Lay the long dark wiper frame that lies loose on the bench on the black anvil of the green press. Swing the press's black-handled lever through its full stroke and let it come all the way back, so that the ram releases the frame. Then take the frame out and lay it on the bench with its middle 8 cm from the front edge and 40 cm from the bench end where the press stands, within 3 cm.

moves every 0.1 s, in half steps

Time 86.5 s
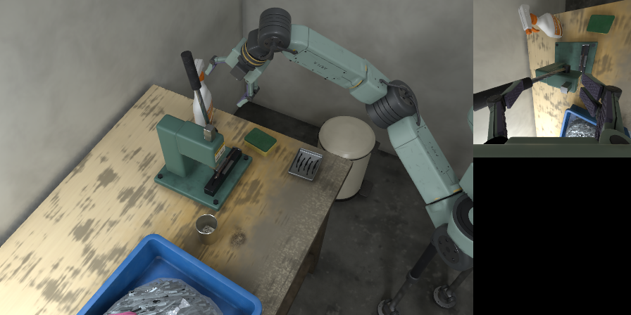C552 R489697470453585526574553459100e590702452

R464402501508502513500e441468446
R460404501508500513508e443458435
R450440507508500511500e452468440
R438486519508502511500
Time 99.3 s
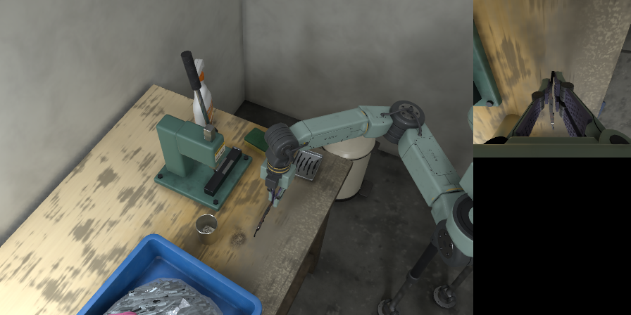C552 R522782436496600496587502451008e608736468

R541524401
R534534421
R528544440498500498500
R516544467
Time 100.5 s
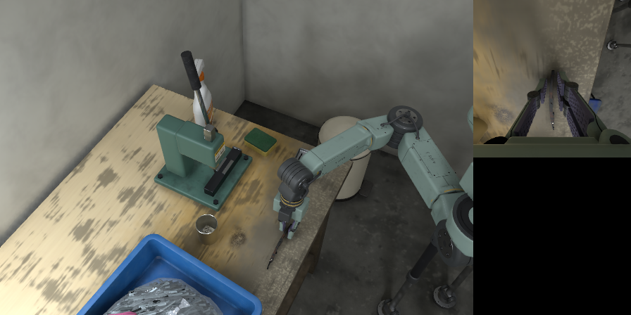C552 R530794420497600495587500451019e609742468

hold
hold
R500500500500500500510e500506500
R500486500e498498500
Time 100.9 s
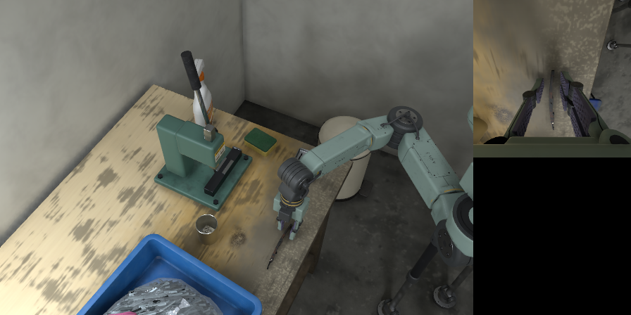C552 R530793420497600495587500451031e609742468

R500468500500500502523e498488500
R500448500505500505500
R498432500510502512525
R498422500513502518500
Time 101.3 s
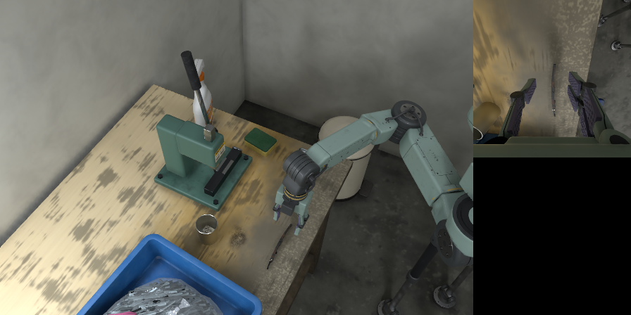C552 R529781420491600501586508450063e609737468

R498414502518502521518
R500418502518502521500
R498428502516502519510
R498448502511502514500
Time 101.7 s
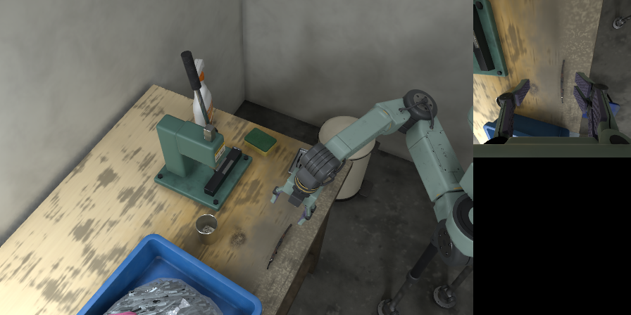C552 R529765420476596513583527451080e613726467

R498464500508502511500
R500482500
R500494500
hold
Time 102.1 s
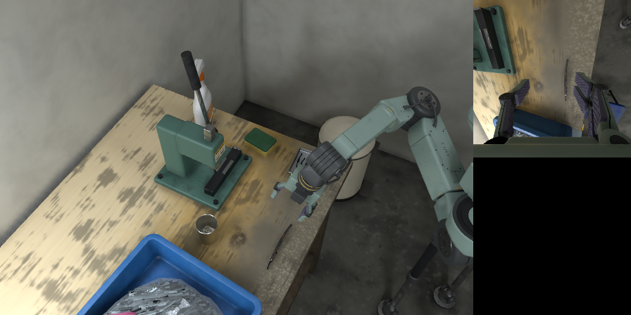C552 R529761420473595515582531451080e614723467

hold
hold
hold
hold
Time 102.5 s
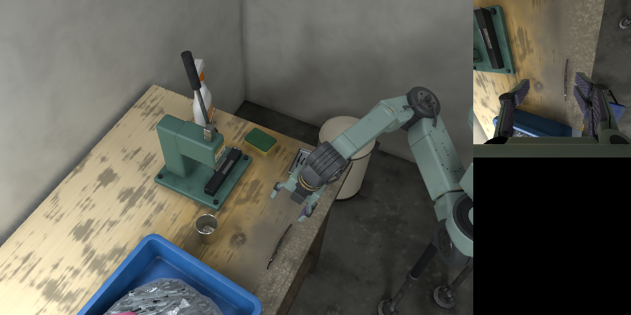C552 R529761420473595515582531451080e613723467

hold
hold
hold
hold
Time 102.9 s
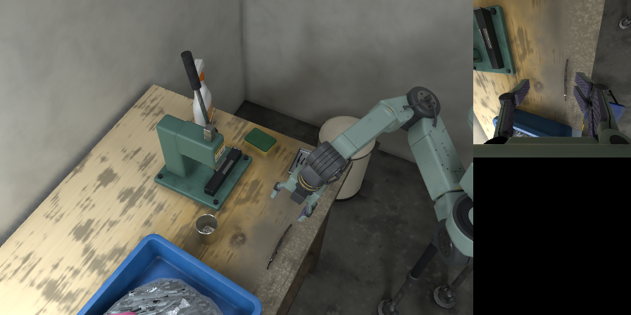C552 R529761420473595515582531451080e613723467

done
